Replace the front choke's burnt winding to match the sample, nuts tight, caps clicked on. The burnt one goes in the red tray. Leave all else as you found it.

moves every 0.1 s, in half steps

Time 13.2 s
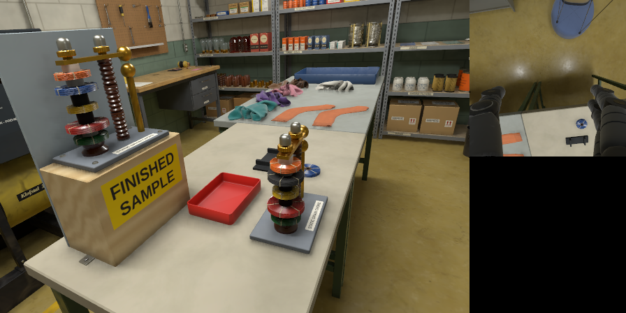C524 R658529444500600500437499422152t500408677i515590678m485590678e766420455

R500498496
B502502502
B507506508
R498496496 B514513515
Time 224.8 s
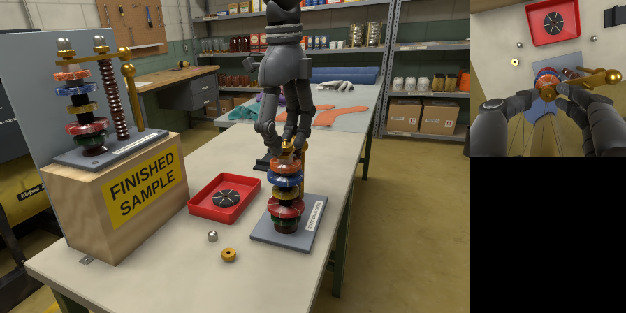C524 R523556381500600500561500580030t500473676i515525678m485525678e613417418

R502496498500404500500
R504496498500408500500
R504496498500406498500
R504498498500406498500
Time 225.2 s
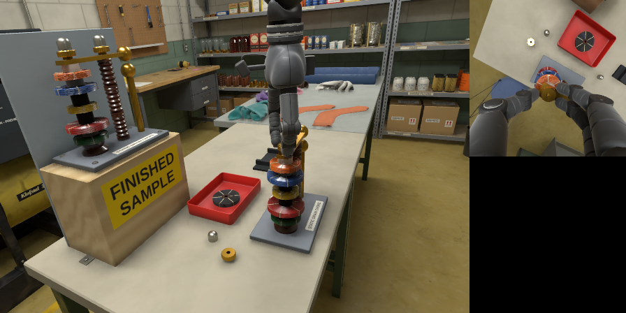C524 R524556381500600500493500600030t500473676i515525678m485525678e612413415

R502498498500414500500
R504496498500426500500
R504496498500450500500
hold
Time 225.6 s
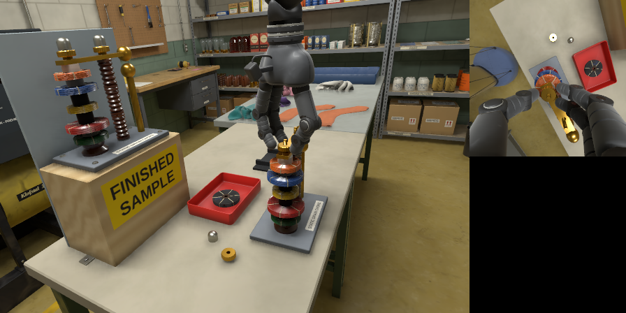C524 R524556381500600500442500581030t500473676i515525678m485525678e612411413

R502498498500496500500
hold
Rt500501500i500499500
R502496496500502500500t500505500i500494500m500495500
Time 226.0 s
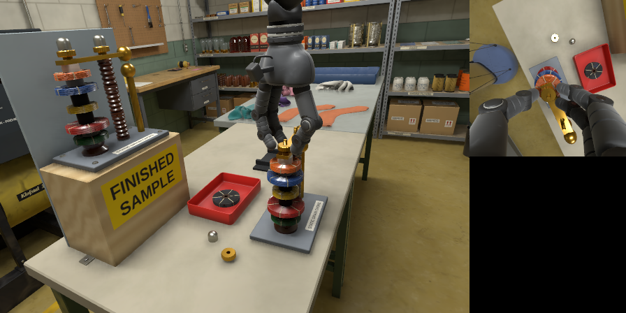C524 R524556381500600500440500580030t500473676i515525678m485525678e612411413

hold
R502496498500504500500t500505500i500494500
R502496498500506500500t500499500i500494500m500495500
R502496498500510500500t500504499i500497499m500498499
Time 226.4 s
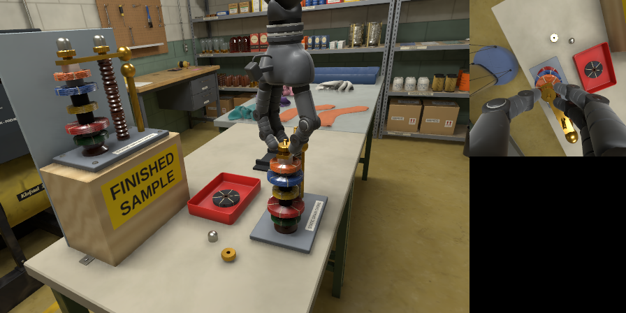C524 R524556381500600500443500582022t500476677i515520679m485521678e612411413

R502498498500518500500t500509497i500494497m500494498
R502498496500538500500t500515494i500491495m500491496
R502496496500562502500t500515494i500490496m500490496
R500496498500580502500t500514495i500490497m500490497
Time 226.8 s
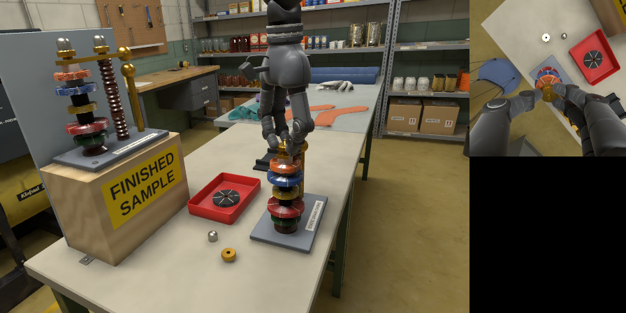C524 R524556381500600500469500595017t500479676i515518677m485519677e613413415

R500496498500590500500i500490497
R500496498500594500500
R500496498502596500500
R500496498502596500500
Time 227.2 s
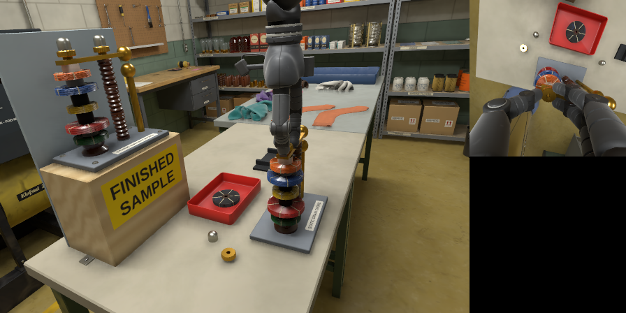C524 R523556381500600500537500593017t500479676i515518678m485519677e613416417

R500496498500596502500
R502496498500594502500
R502496498500596502500
R502496498502596500500
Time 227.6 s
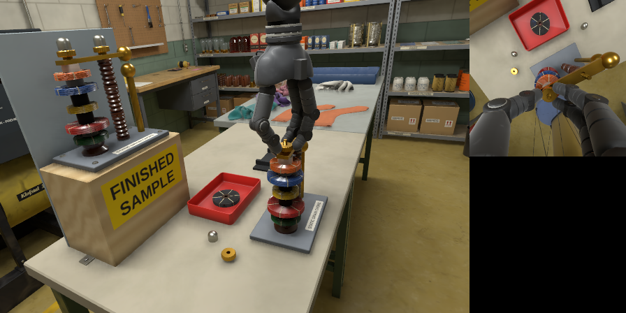C524 R523556381500600500589500545017t500479676i515518678m485519678e614420420

R502496498502596500500
R502496498500596500500
R502496498500596502500
R504496498500594502500
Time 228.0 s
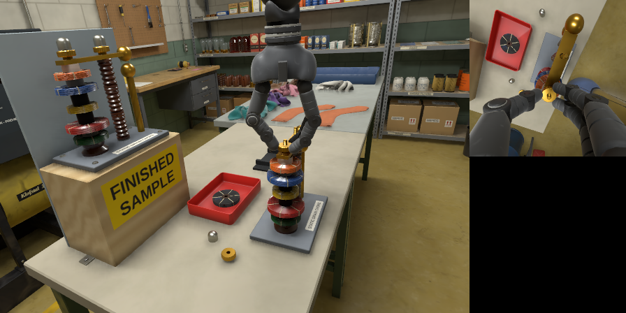C524 R523556382500600500597500475017t500479676i515518678m485519678e614423423

R504496498500594500500
R504496498500596500500
R502496498502596500500
R504496496500596500500
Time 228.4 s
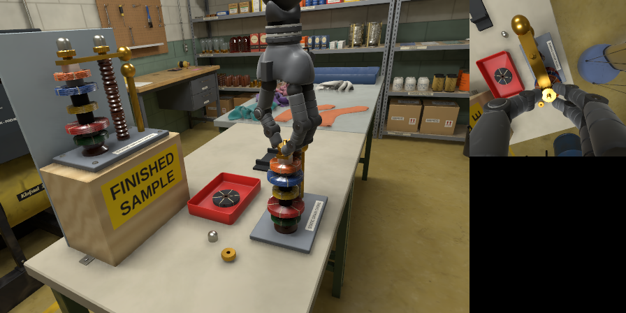C524 R523556382500600500556500417017t500479676i515518678m485519678e614426425

R504496496500596500500
R504496498500594500500
R504496496502596500500
R504496496502596502500
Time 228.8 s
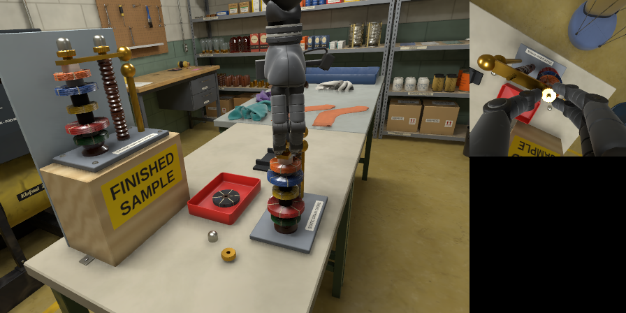C524 R524556382500600500487500401017t500479676i515518678m485519678e614429427

R502496496500596502500
R502496496500596500500
R502496496500594500500
R502494496500596500500
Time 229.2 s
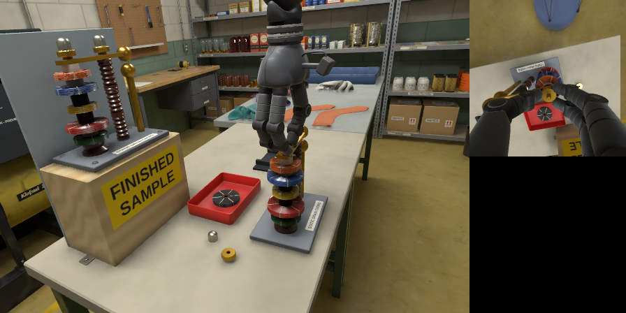C524 R524556382500600500425500434017t500479676i515518678m485519678e615432428

R502494496500596502500
R502496496502596502500
R502494496500594500500
R502494496500594500500
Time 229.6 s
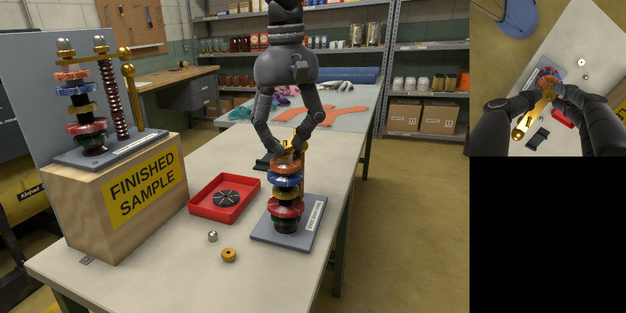C524 R524556381500600500400500500016t500479676i515517678m485519678e615434430

R500496496500586500500
R500496498500574502500
R502496500500546502500i500493497m500489496
hold
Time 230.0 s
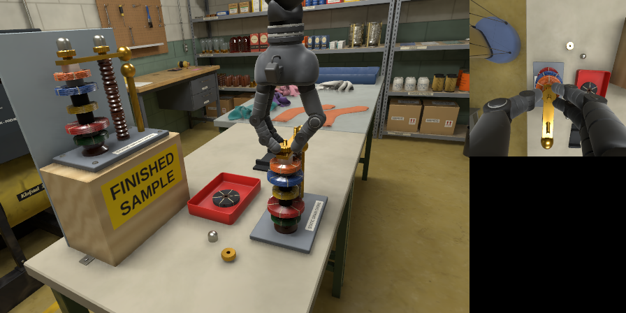C524 R524556381500600500413500549016t500479676i515516678m485520678e615436431

hold
R502498498500500500500
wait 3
R502498498500500500500
hold
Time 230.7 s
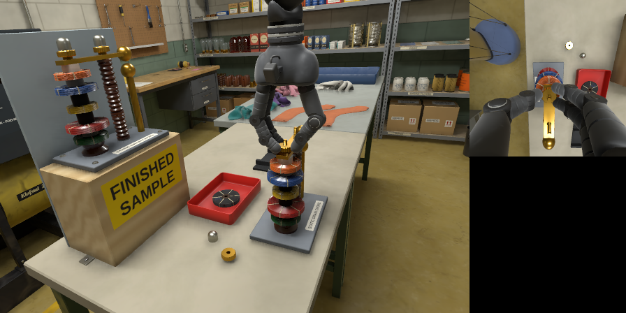C524 R524556381500600499413500549016t500479676i515516677m485520678e615436431

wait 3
R502496498t500508498i500496499m500493498
R502494500502500500500t500501500i500499500m500499500
R502496500502494500500t500499500i500501500m500501500
R502496500502486500500t500498500i500503500m500503500
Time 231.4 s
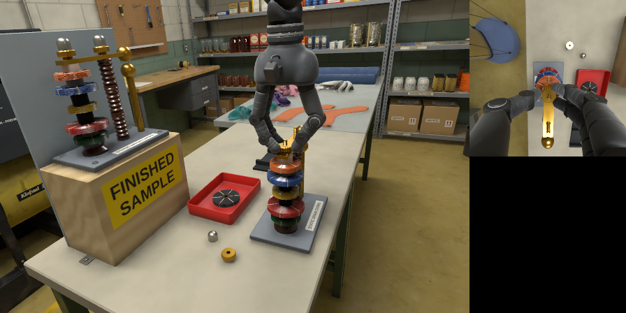C524 R524556381500600500412500547019t500477677i515517678m485521678e614435431

R504496500500464500500t500497499i500504499m500504499
R504496500500440500500t500497500i500504500m500504500
R502498500500420500500t500497500i500503500
R502496498500408500500t500499500i500502500m500501500
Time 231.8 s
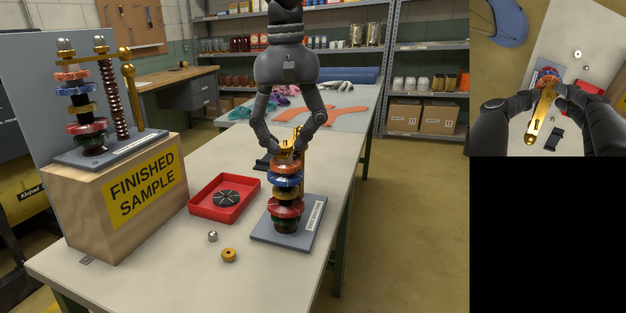C524 R524556382500600500400500507027t500474677i515521678m485525678e615434430

R502496498500404500500i500501500
R502496498500404500500
R502498498500406498500i500502500
R500498498500406498500i500503500
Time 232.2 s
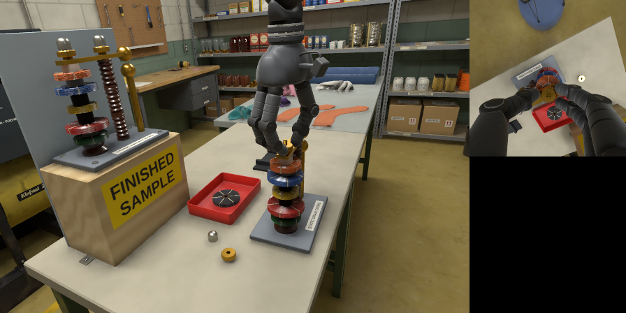C524 R524556382500600500420500440027t500474676i515522678m485525678e615431428

R500496498500402500500t500499500
R500496498500402500500
R502496498500404500500
R502498498500406500500
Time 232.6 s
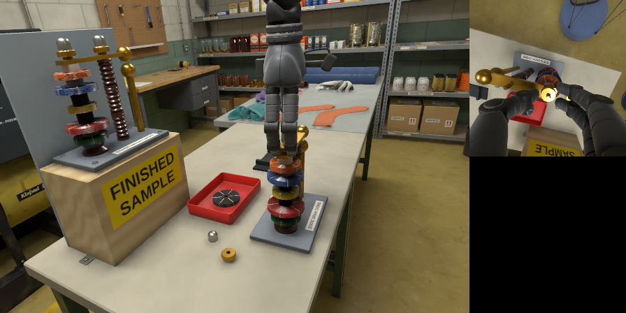C524 R524556382500600500481500402029t500473676i515525678m485525678e615428426

R500496498500404500500
R500496498500404500500
R502496496500406500500
R502498496500414500500
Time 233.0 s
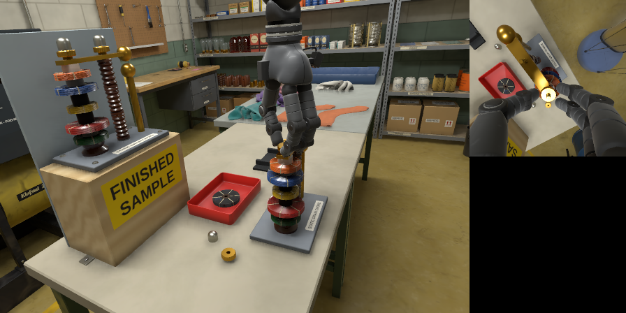C524 R523556382500600500551500414030t500473676i515525678m485525678e614425424

R500496496500428500500
R500496498500454500500
hold
hold
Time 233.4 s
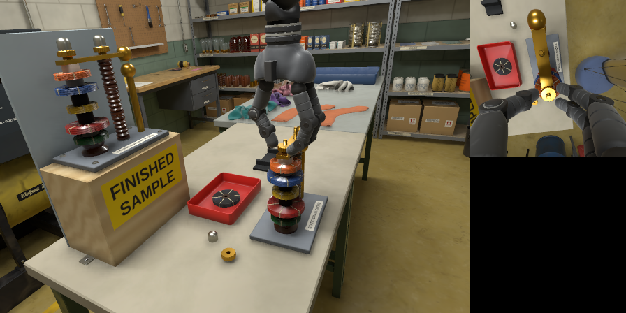C524 R523556382500600500578500438030t500473676i515525678m485525678e614424423

Rt500502500i500498500m500498500
R504498498500502500500t500505500i500496500m500496500
R504498498500504500500i500496500
Rt500505500i500496500m500496500
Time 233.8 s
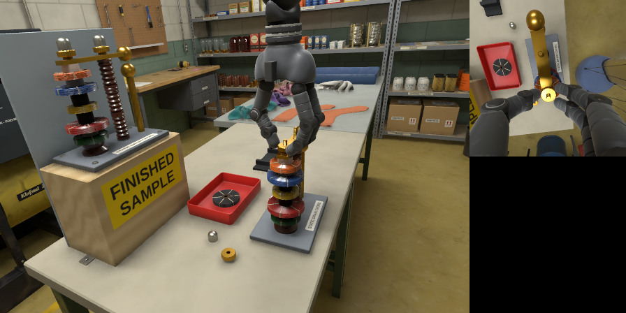C524 R523556382500600500577500436024t500476677i515522678m485522678e614424423

R502498496500504500500t500499500i500495500m500496500
R502498496500506500500m500496500
R502498498502514500500t500506498i500498499m500498499
R502498498502524500500t500516495i500493497m500492497
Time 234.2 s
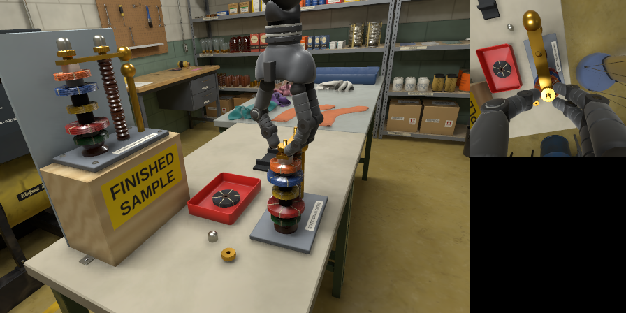C524 R523556382500600500573500432022t500475677i515519678m485520678e614424423

R502498498500530500500t500524490i500486494m500486494
R502496498500534502500t500524490i500485494m500483494
R504496496500536502500i500484494
R504496496500536500500m500483494
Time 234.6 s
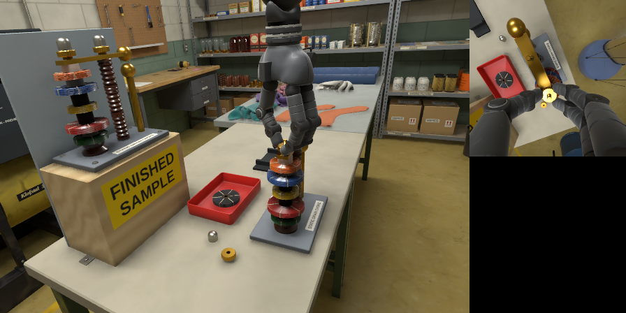C524 R523556382500600500557500418016t500480676i515518677m485519677e614425425

R502496496500536500500i500486495
R502496494500536500500
R502496494500536500500
R502496494500536500500
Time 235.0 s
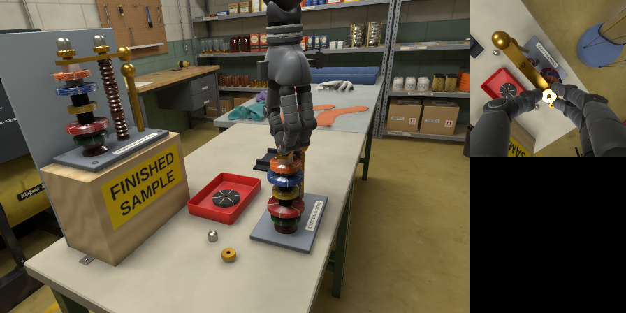C524 R524556382500600500531500405015t500480676i515515677m485520678e614426425

R502496496500488500500
hold
hold
hold
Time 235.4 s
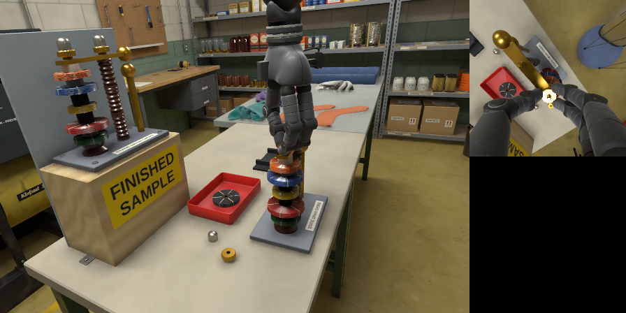C524 R524556382500600500536500407015t500480676i515516677m485519678e614426425

hold
R502498498
hold
hold
hold
Ri500489496m500482493
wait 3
Rt500516494i500491497m500486495
R502496496t500505498i500497499m500495498
Rt500499500i500501500m500501500
R502494498t500498500i500502500m500502500
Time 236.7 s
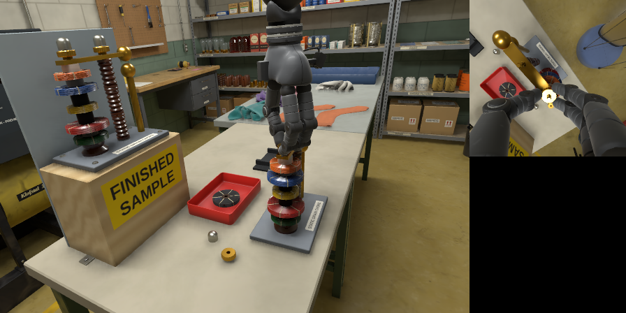C524 R524556382500600500536500407018t500478676i515517677m485521678e615426425

R502484498t500497500i500503500m500503500
R502472496t500496500i500504500m500504500
R502458496500500502500t500493500i500511500m500507500
R500454496500496502500i500509500m500506500
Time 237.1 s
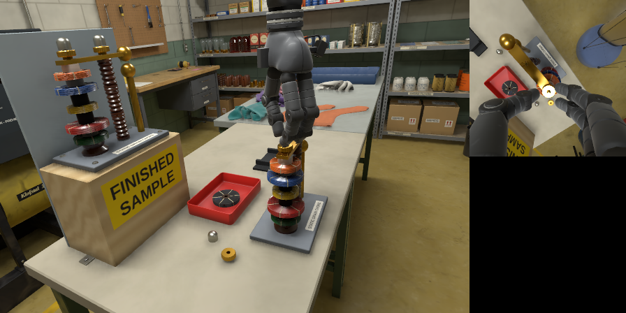C524 R524550382499600500536500407031t500472676i515524677m485527678e617424424

R487464489500480500500
R473478482500462498500
R458494473500442498500
R450504469500428500500
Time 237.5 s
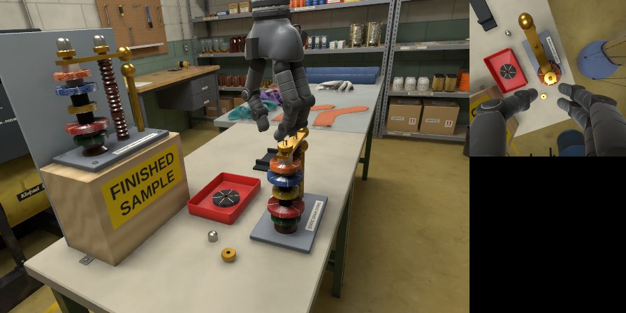C524 R516547378501600500565500424036t500470676i515528677m485529678e611419419

R448514467500424502500
R450520467500424502500
R452530467500424502500
R452538469500428502500
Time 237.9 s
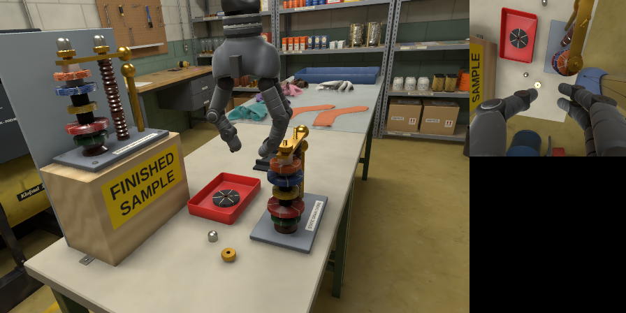C524 R505553371500600500596500472036t500470676i515528677m485529678e596414412

R452548471498430502500e430528496
R456556473498436502500e433548512
R463568478500442502500e430546506
R469576478500448502500e428538495
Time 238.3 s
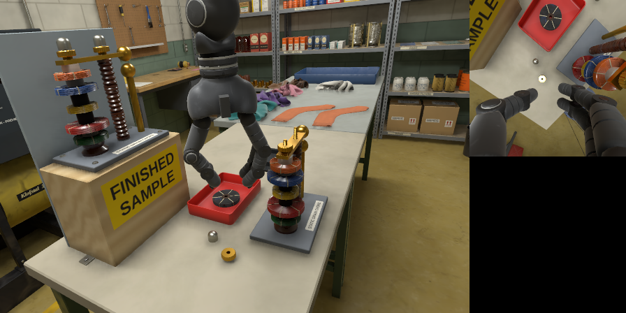C524 R495567366501600500598499519036t500470676i515528677m485529678e579420410

R473586480500460502500e430542495
R481592485500472502500e436552502
R492590493498484502500e454576527
R500580498498492502500e468580538
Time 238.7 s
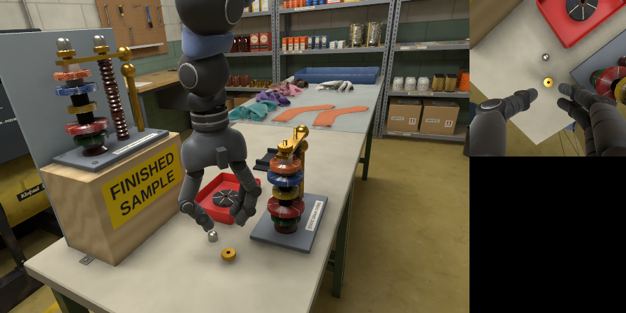C524 R491587363501600500593499537036t500470676i515528677m485529678e565430409

R504560502e478558525
R502534498e487532511
R502512496
hold
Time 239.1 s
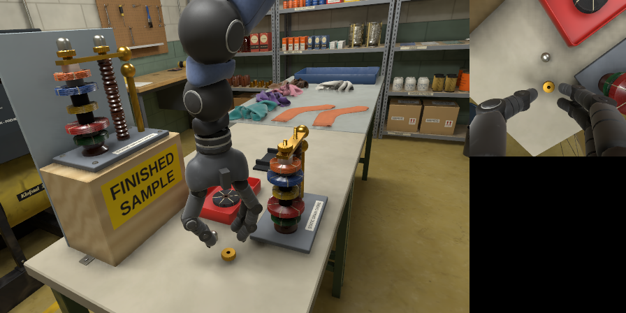C524 R491594363500600500593500538036t500470676i515528677m485529678e561438412

hold
hold
hold
hold
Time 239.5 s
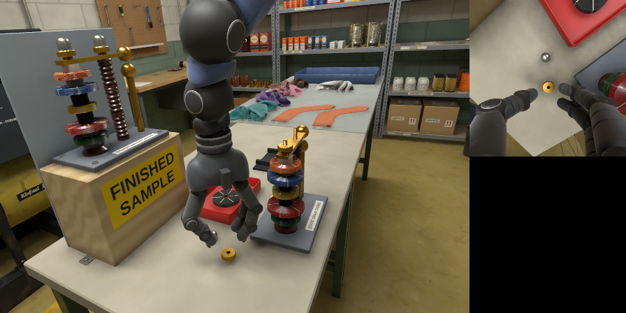C524 R491594364500600500593500538036t500470676i515528677m485529678e562438412

R502506498
R502516496
R502530498
R502540498
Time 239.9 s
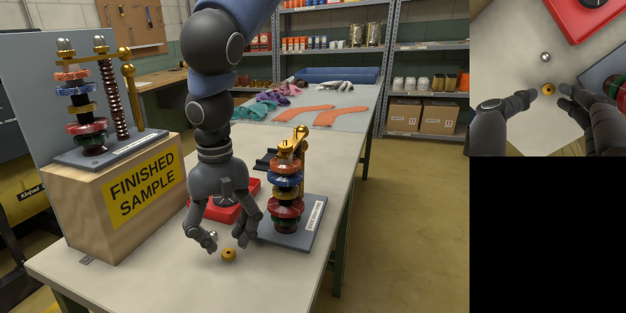C524 R491599364500600500593500537036t500470676i515528677m485529678e559440412

R502536498
R502522498
R502512498
R502508498
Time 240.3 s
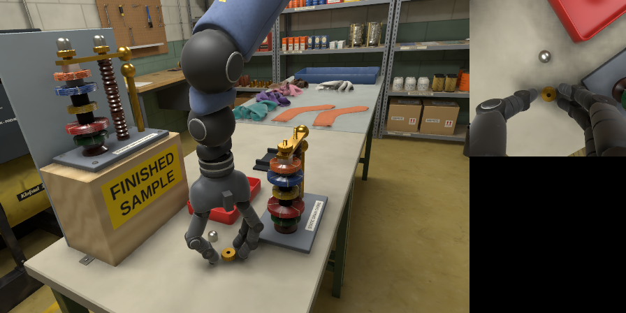C524 R492605364500600500593500537036t500470676i515528677m485529678e556443412

R502504498
hold
Ri500501501
Rt500499501
Rt500503501i500497501m500496501
Rt500504500i500495500m500496500
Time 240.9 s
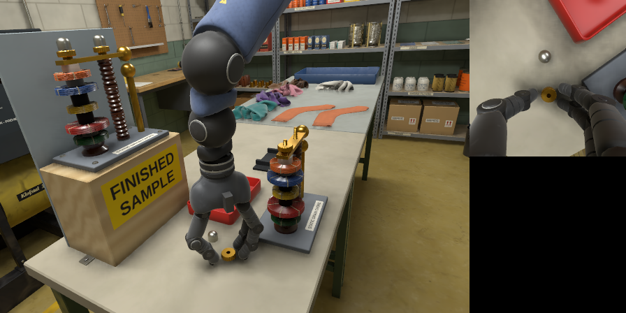C524 R491605363500600500593500537034t500471677i515528678m485528678e556444412

Rt500505500m500495500
Rt500506500i500494500m500494500
Ri500495500
Rt500505500i500495500m500495500
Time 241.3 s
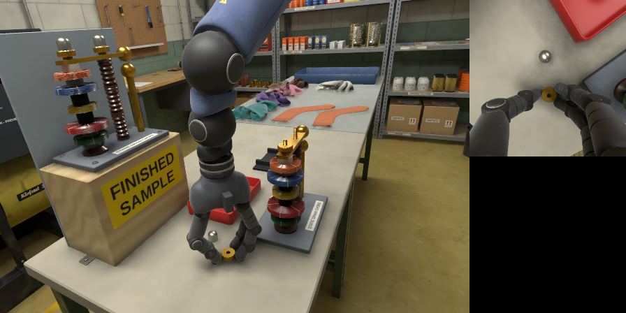C524 R491605363500600499593500537023t500476677i515522678m485522678e556444412

R502500498502500500500t500505500i500494500m500495500
Rt500501500i500499500m500499500
Rt500504498i500497498m500497498
Rt500508497i500494498m500494498
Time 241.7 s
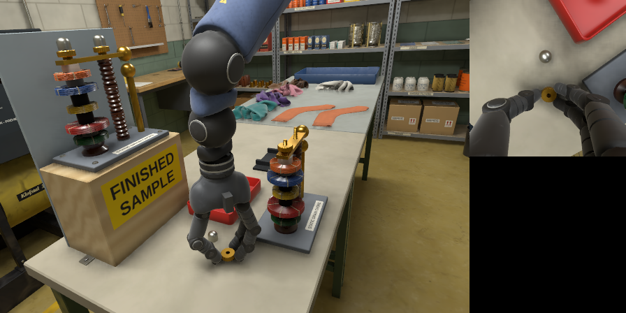C524 R491605363500600500593500538021t500477677i515520678m485521678e556444412

Rt500511496i500492497m500492497
Rm500493498
hold
hold
R504494498
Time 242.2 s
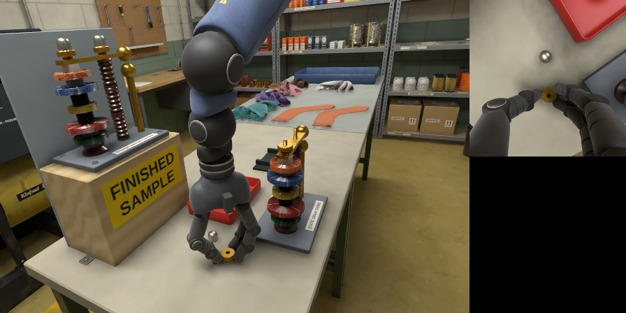C524 R491605363500600500593500537020t500478676i515520678m485520678e556444412

R504486498
R502472498
R502456498
R504432498
